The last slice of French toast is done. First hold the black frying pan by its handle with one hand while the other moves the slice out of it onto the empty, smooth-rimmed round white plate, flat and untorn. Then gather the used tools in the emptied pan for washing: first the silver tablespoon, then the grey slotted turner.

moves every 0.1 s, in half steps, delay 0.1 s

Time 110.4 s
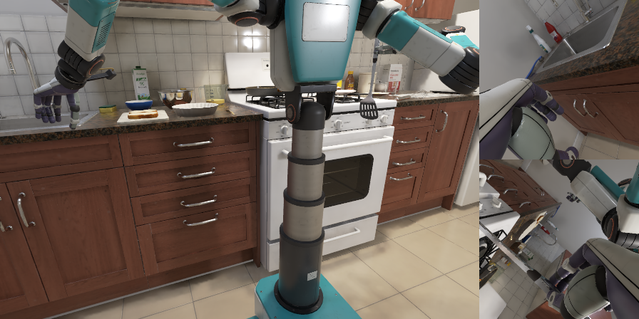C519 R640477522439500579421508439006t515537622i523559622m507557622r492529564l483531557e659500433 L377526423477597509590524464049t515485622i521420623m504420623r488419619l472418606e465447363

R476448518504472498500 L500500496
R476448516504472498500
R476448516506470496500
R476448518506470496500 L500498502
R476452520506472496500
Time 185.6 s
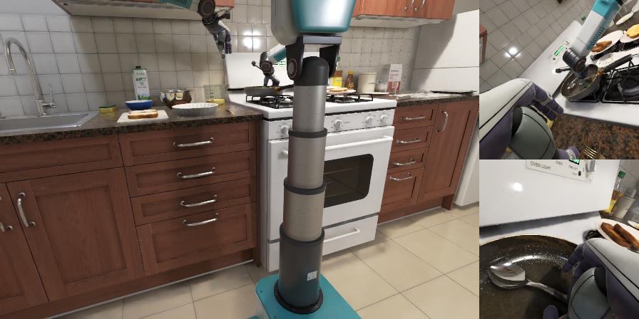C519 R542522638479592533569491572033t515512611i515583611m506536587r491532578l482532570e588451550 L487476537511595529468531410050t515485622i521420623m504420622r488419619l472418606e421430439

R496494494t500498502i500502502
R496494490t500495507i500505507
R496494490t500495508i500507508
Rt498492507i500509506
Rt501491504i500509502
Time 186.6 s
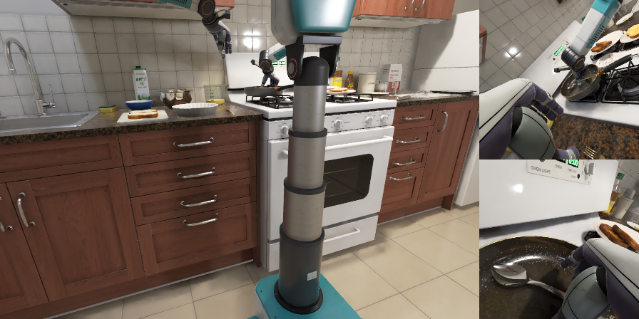C519 R541521636479592532569491572056t516496622i515598620m506536587r491532578l482532570e589450550 L487476537511595529468531411050t515485622i521420623m504420622r488419619l472418606e421430438

R502446496 L458500482498488500500
R508418492 L440500474500484500500
R516402482500498498500e554444518 L430502467500480500500
R532402476500496496500 L424500467498478500500
R550414470498494496500 L424502471498478500500
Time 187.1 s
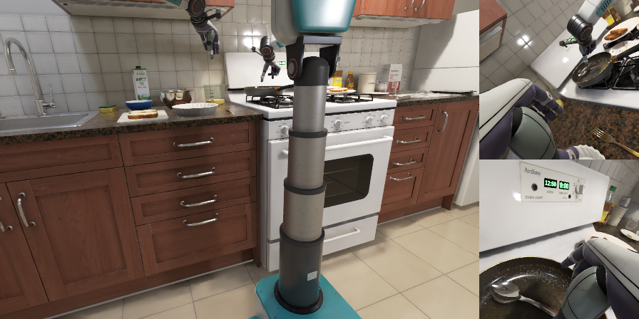C519 R544500633480592533568489573056t515496622i515598620m506536587r491532578l482532570e602438554 L470477530506595529483530406050t515485622i521420623m504420622r488419619l472418606e422426423

R570432463496494496500 L424502473498478502500
R582446455496492494500e602462487 L426500471498480502500
R588464451496488492500e606464477 L424500469498480500500
R592476449496488492500 L424502467498478500500
R592482449496488494500 L424502467498478500500
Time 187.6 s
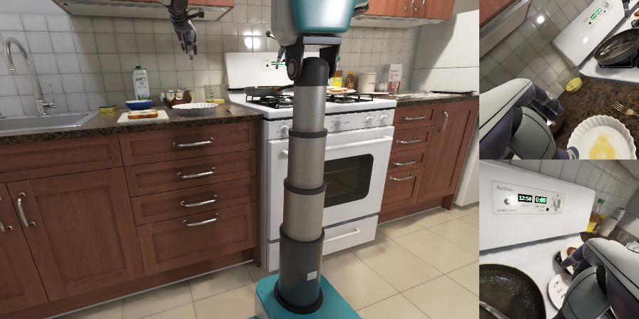C519 R563488623482594529562488578056t515496622i515598620m506536587r491532578l482532570e625430551 L452477523501596528500528404050t515485622i521420623m504420622r488419619l472418606e424422411

R594484449496488494500 L424500469498478500500
R594484449496490492500 L424502469498478500500
R592484449496490492500 L422502469500478500500
R592484449494488492500e584480433 L422502469500478502500e514494468
R592486449494488492500e581482427 L426502467498478502500
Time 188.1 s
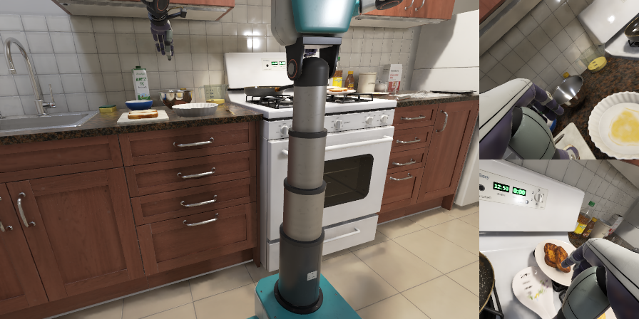C519 R589483609486596525552486584056t515496622i515598620m506536587r491532578l482532570e651426538 L430478515496596527520527406050t515485622i521420623m504420622r488419619l472418606e428417400

R592488447496488494500e579488417 L430502461498478500500
R590492443496486494500 L430506455498478500500
R586496437496484492500 L434506452498478500500
R584498435496484492500 L438506446498476500500
R581504431496482494500 L444508442500476500500
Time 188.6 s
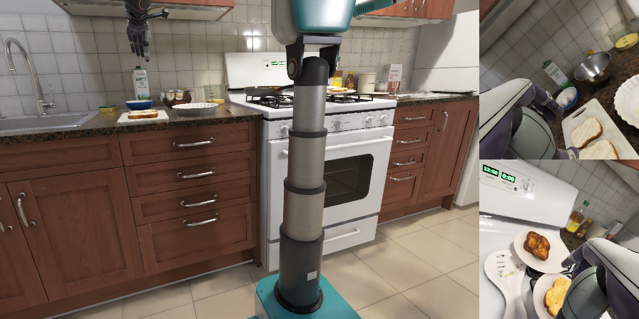C519 R616481591490598519538486591056t515496622i515598620m506536587r491532578l482532570e676423509 L410480501490597523541525412050t515485622i521420623m504420622r488419619l472418606e434414391

R579510427496480494500 L450510436500478500500
R577512423496480494500e537494378 L459510430500478500500e528498460
R573514421496478496500e525494376 L463510428498478500500e530502458
R569518422496478496500 L467512428498478500500e532498458
R567520422496478494500 L469514426500478500500e534496460
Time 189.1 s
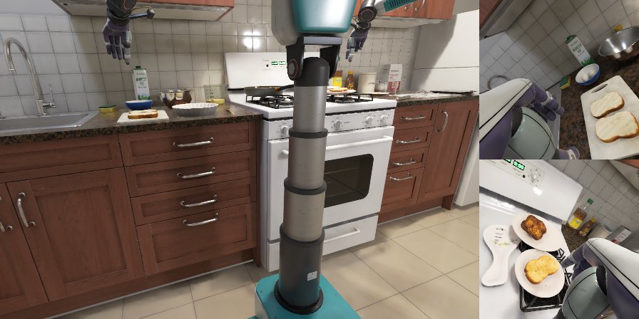C519 R637485570492599514519488597056t515496622i515598620m506536587r491532578l482532570e685420475 L398483482486597520558525423050t515485622i521420623m504420622r488419619l472418606e442413380

R565520420496476494500 L473514424500480500500e536500460
R567520420496476494500 L473514422498480500500
R569520420496478494500 L473512424498480500500
R571522419496478496500 L473514426500480500500
R569522418496478496500 L473514426500480500500
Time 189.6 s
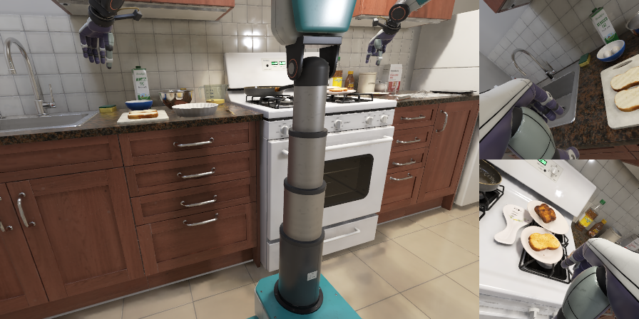C519 R653490551494599510499490599056t515496622i515598620m506536587r491532578l482532570e683410455 L392486463483597517571524434050t515485622i521420623m504420622r488419619l472418606e450413372

R567524420496476494500 L475514424500480500500
R563530422496476494500 L475514424498480500500
R561538424496476496500 L473514426498480500500
R555550424494476496500 L473514426500480500500
R547560424494476496500 L473512424500480500500
